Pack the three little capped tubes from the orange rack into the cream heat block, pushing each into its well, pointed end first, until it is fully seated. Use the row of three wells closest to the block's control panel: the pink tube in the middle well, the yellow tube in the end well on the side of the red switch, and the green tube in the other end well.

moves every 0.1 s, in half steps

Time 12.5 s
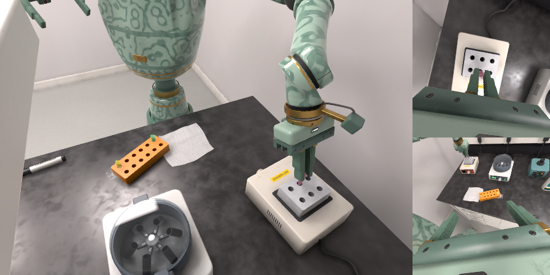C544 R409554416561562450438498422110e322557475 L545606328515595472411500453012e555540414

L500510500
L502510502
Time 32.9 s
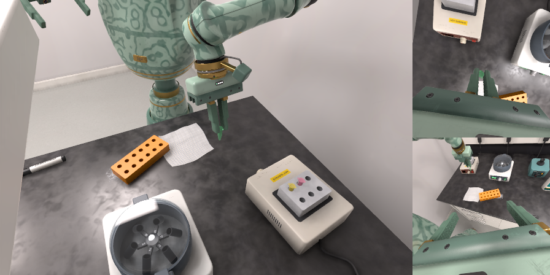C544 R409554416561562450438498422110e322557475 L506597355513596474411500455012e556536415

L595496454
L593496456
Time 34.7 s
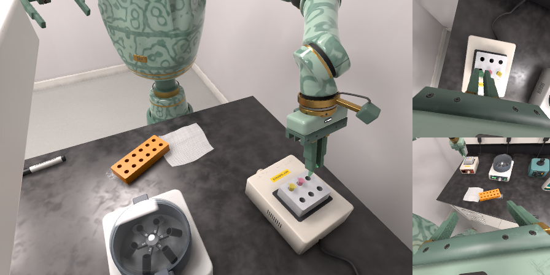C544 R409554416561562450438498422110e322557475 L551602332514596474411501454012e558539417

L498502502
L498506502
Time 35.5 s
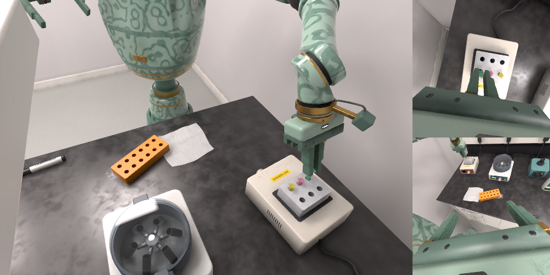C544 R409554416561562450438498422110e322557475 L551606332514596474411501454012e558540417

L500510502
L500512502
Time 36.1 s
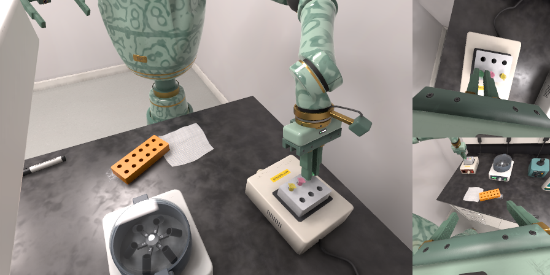C544 R409554416561562450438498422110e322557475 L551610332514595474411501454012e557541416

L500514502
L500512502
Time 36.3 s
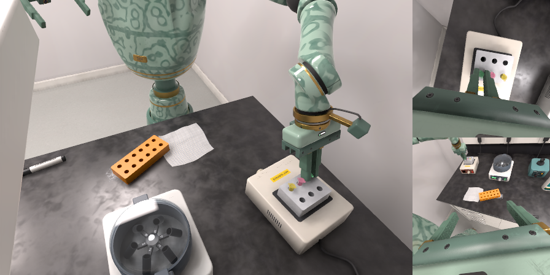C544 R409554416561562450438498422110e322557475 L551611332514595474411501454012e557541416

L500512502
L500516500
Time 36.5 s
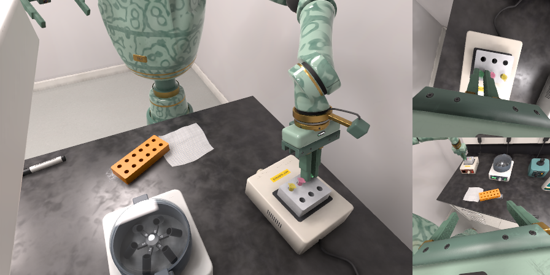C544 R409554417561562450438498422110e322557475 L551611332514595473411500454012e557541416

L500500500500500500500
L502500500502500500500
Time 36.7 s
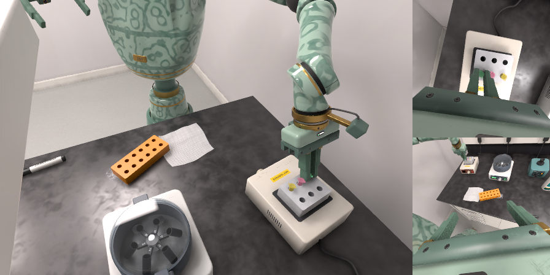C544 R409554416561562450438498422110e322557475 L551611332514595473411501455012e557541416

hold
hold
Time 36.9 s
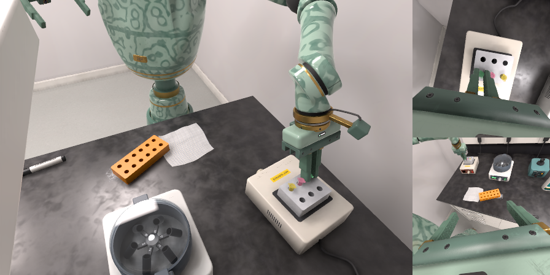C544 R409554416561562450438498422110e322557475 L551611332514596474411501454012e557541416

hold
hold
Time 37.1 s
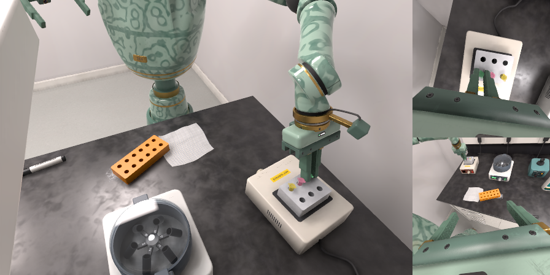C544 R409554416561562450438498422110e322557475 L551611332514596474411501454012e557541416

L500500502500500500510
L500500502500500500505
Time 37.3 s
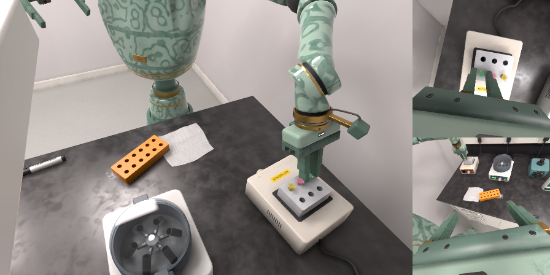C544 R409554416561562450438498422110e322557475 L551611332514596474411501454022e557541416

hold
hold
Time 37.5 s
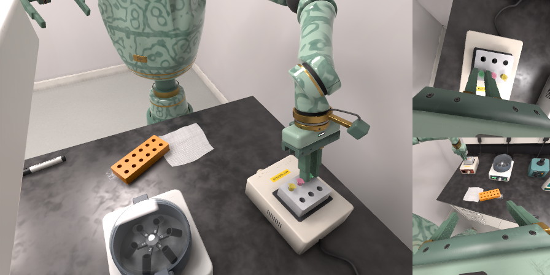C544 R409554416561562450438498422110e322557475 L551611332514596474411501454017e557541416

hold
L500486500
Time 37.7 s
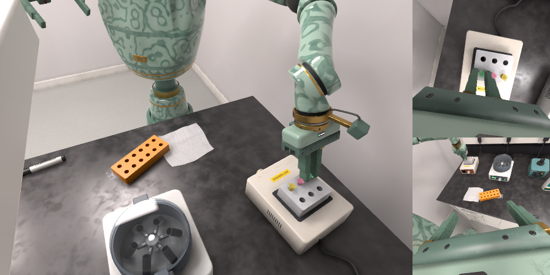C544 R409554416561562450438498422110e322557475 L551611332514596474411501454017e557541416

L500470502
L496446509
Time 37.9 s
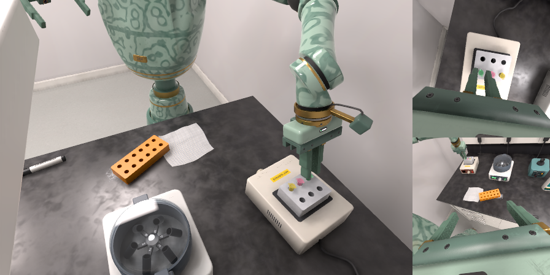C544 R409554416561562450438498422110e322557475 L551607332514596474411501454017e558540417

L492424521
L486420532502500500500
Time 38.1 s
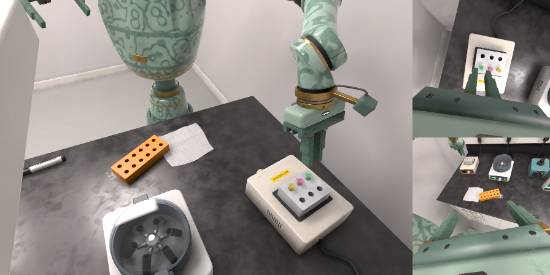C544 R409554416561562450438498422110e322557475 L550598335514595474411501454017e560538419

L485430540502500500540
L486446534502500500540
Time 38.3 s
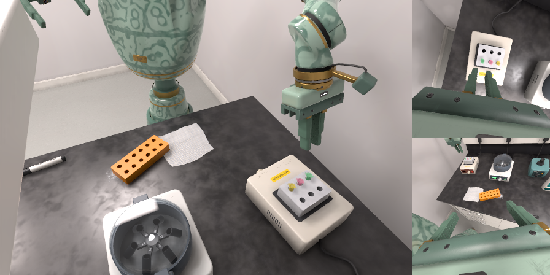C544 R409554416561562450438498422110e322557475 L548591339514595474411501454034e563536423

L490464525502500500540
L496482513500500500521
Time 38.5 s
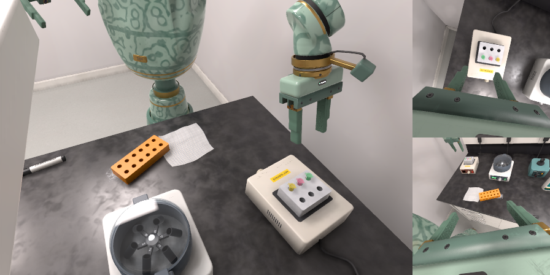C544 R409554416561562450438498422110e322557475 L548588341514596474411501454070e564536424

L499494506
hold
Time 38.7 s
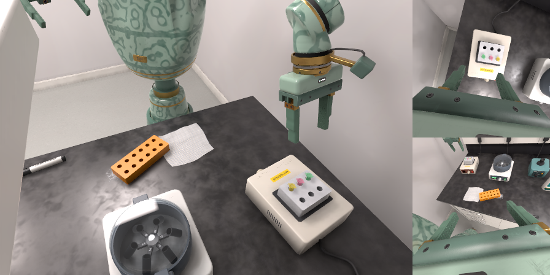C544 R409554416561562450438498422110e322557475 L548587342514595474411501454070e564536425

hold
hold
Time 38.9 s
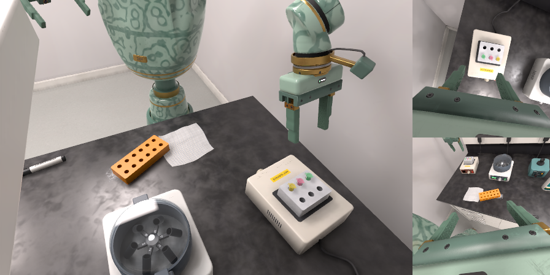C544 R409554416561562450438498422110e322557475 L548587341514595474411501454070e564536425

hold
hold
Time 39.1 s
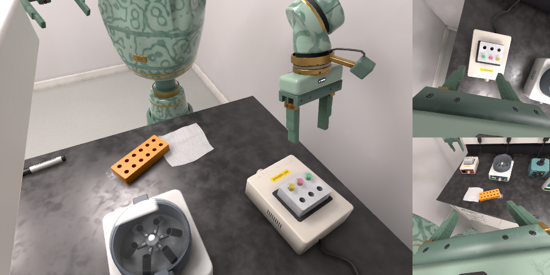C544 R409554416561562450438498422110e322557475 L548588341514595474411501454070e564536425

hold
hold
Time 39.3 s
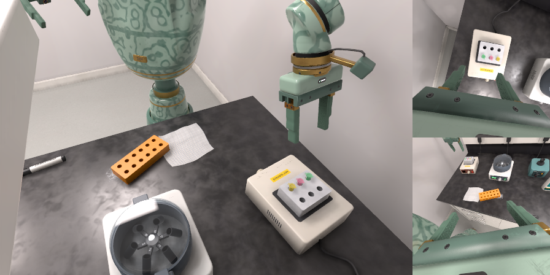C544 R409554416561562450438498422110e322557475 L548588341514595474411501454070e564536425

done
